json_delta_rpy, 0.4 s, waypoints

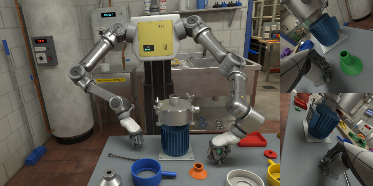R 566 -105 16, 1 0 -100, 70 71 1, 10, tips 16 36 134, 26 62 136, 7 60 135, -11 46 60. L 683 266 15, 0 0 -100, -1 100 0, 9, tips 16 -37 134, 26 -60 135, 7 -64 135, -11 -47 60. Base. Camera 1456 42 602, -94 -12 -32, -10 99 -7

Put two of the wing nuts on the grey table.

{"right": {"position": {"x": -0.7, "y": -0.6, "z": -4.5}, "rotation": {"roll": -0.2, "pitch": 0.2, "yaw": 0.0}, "grip": 0.14, "thumb": {"thumb_x": -0.1, "thumb_y": -1.7, "thumb_z": 0.0}, "index": {"index_x": 0.1, "index_y": 2.5, "index_z": -0.2}, "middle": {"middle_x": 0.4, "middle_y": 1.8, "middle_z": 0.0}, "ring": {"ring_x": 0.0, "ring_y": -0.1, "ring_z": 0.3}}, "left": {"position": {"x": -0.9, "y": 0.3, "z": -3.4}, "rotation": {"roll": -0.1, "pitch": 0.1, "yaw": 0.1}, "grip": 0.12, "thumb": {"thumb_x": -0.1, "thumb_y": 2.0, "thumb_z": 0.0}, "index": {"index_x": 0.2, "index_y": -2.6, "index_z": 0.1}, "middle": {"middle_x": -0.1, "middle_y": -1.9, "middle_z": 0.1}, "ring": {"ring_x": 0.0, "ring_y": 0.6, "ring_z": 0.4}}, "base": {"forward": -0.2, "left": 0.1, "turn_left": 0.0}}
